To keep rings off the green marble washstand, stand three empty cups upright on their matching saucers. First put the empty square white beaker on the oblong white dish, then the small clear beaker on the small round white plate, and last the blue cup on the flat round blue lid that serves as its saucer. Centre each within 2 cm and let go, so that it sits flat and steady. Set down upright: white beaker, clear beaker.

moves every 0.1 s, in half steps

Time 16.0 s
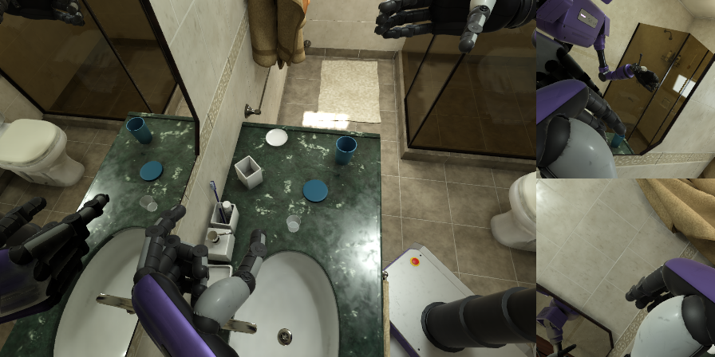C559 R580602404425501434434503575168t526482716i537682718m507683719r478684713l451681680e757667394 L468619297519543588594516471082t527493718i527345720m511424630r482430615l463432604e561657143

L513556557466500519500t500498500i500503500m500500499
L514556558466502519500t500492500i500510500m500500495r500499496l500499496
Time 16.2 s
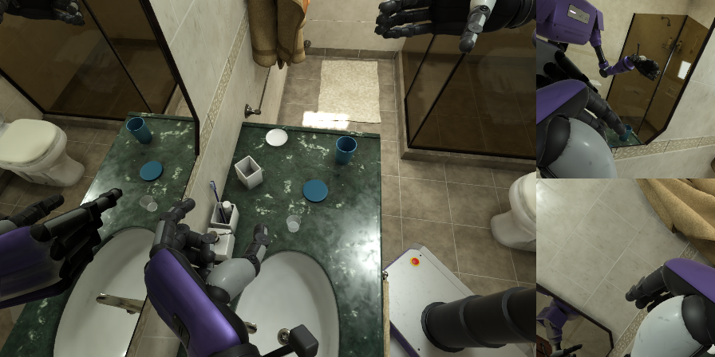C559 R580602404425501434434503575168t526482716i537682718m507683719r478684713l451681680e757667394 L469626303517555582593519468080t527492718i527347720m511424629r482430615l463432604e554654142

L514556558466502519500t500497500i500503500m500500499r500500499l500500499
L512556559466502519500t500501500i500496500m500500502r500500501l500500501
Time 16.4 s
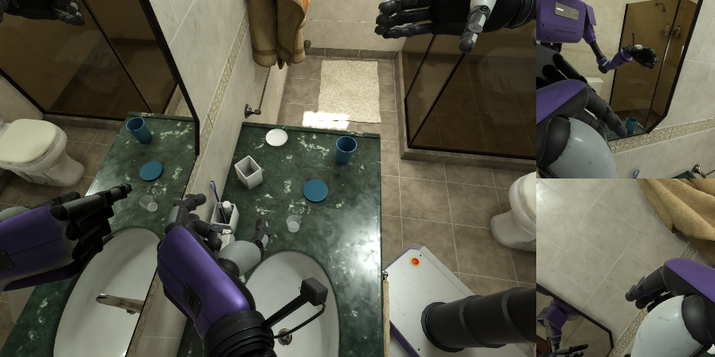C559 R580602404425501434434503575168t526482716i537682718m507683719r478684713l451681680e757667394 L470633309514566574591521464075t527488718i526350720m511424628r483430614l462432602e547652144

L514556560468502520500
L514556560468502520500l501500501
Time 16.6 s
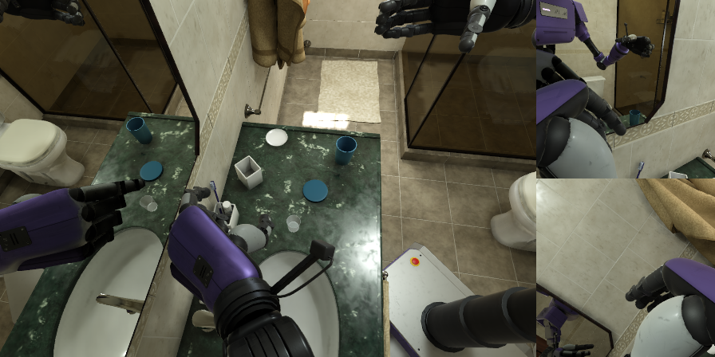C559 R580602404425501434434503575168t526482716i537682718m507683719r478684713l451681680e757667394 L471639314511573568590522461079t527490718i526346720m511424630r483430615l462432604e538649148

L515556561469502518500r500500501
L514552560471502519500
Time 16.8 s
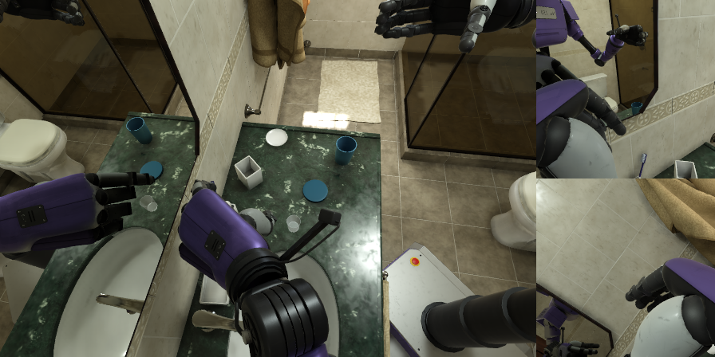C559 R580602404425501434434503575168t526482716i537682718m507683719r478684713l451681680e757667394 L472648322505583556587523457080t527491718i526346720m511424630r483430616l463432604e529646153

L514548558473502518500
L514542553474502517500e409472587
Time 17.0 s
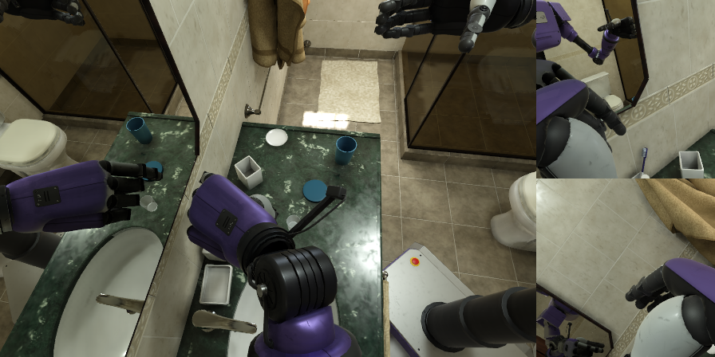C559 R580602404425501434434503575168t526482716i537682718m507683719r478684713l451681680e757667394 L473653328500589546586524455080t527491718i526345720m511424630r483430616l463432604e520644160

L512536548478504514500e429492597
L510532545481504513500e470540614
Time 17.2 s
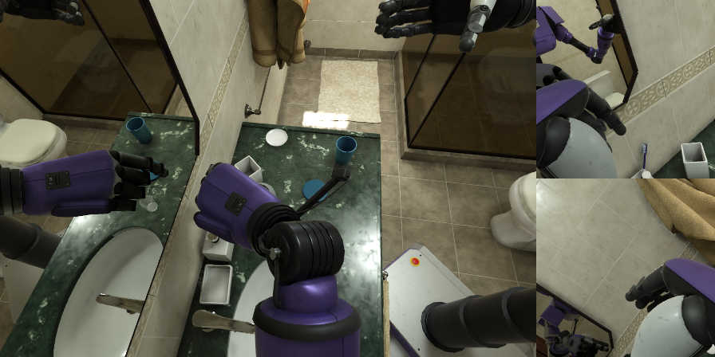C559 R580602404425501434434503575168t526482716i537682718m507683719r478684713l451681680e757667394 L473658333495593538584524452080t527491718i527345720m511424630r483430616l463432604e513642168

L513536551481504513500e503578637
L515536561478504514500e515582654
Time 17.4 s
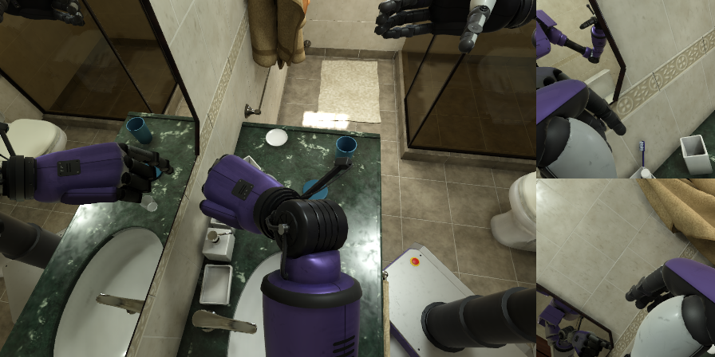C559 R580602404425501434434503575168t526482716i537682718m507683719r478684713l451681680e757668394 L474661336492594532583524450080t527491718i526345720m511424630r483430616l463432604e513649180

L517538566476504513500e505556651
L518538573473504514500
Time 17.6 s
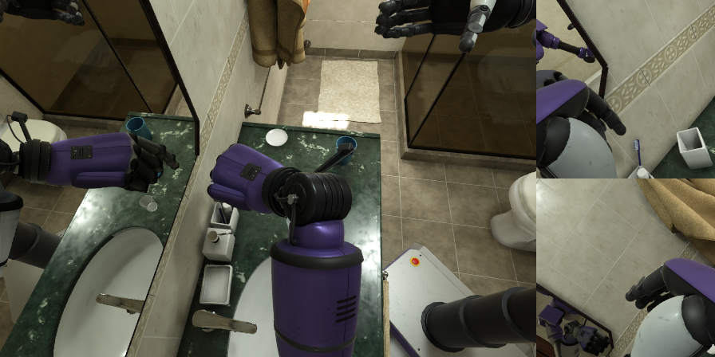C559 R580602404425501434434503575168t526482716i537682718m507683719r478684713l451681680e757667394 L475667345486597520581522446080t527491718i527345720m511424630r483430616l463432604e514656195

L518538578472504517500
R502498496 L519538580472506517500
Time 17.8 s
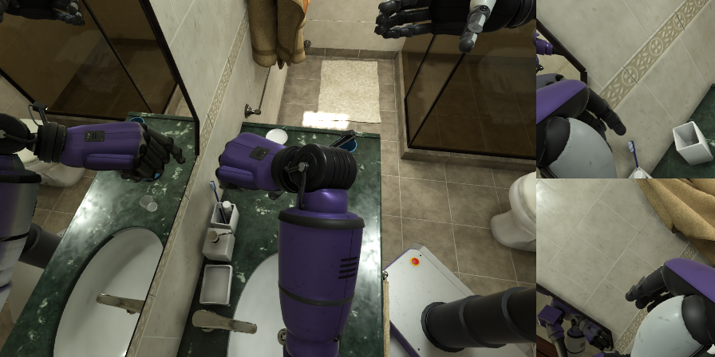C559 R580602404425501434434503575168t526482716i537682718m507683719r478684713l451681680e757667394 L476671350482598511580521444080t527491718i527345720m511424630r483430616l463432604e512657209

L521536586472506517500
L520534587472506517500
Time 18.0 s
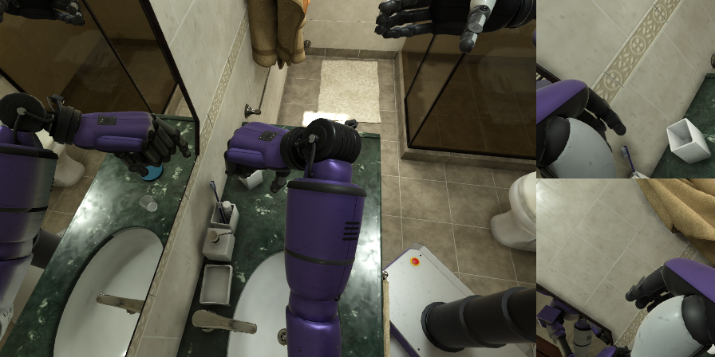C559 R580602404425501434434503575168t526482716i537682718m507683719r478684713l451681680e757667394 L478676361474596496577519439080t527491718i527345720m511424630r483430616l463432604e512657224

L522532588472506517500
L522532588472506517500
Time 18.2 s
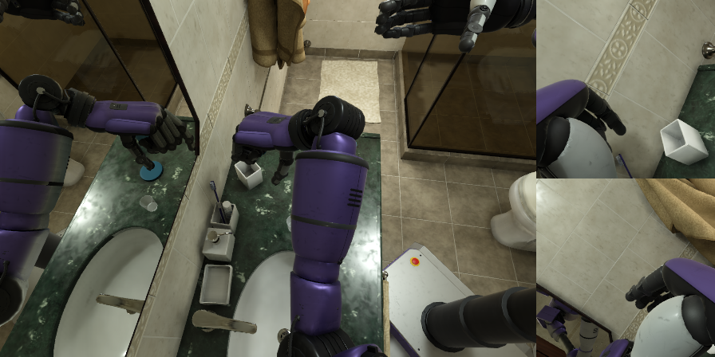C559 R580602404425501434434503575168t526482716i537682718m507683719r478684713l451681680e757667394 L479679368469594487576516437080t527491718i527345720m511424630r483430616l463432604e513656239

L520532587473506518500
L519534589473506518500
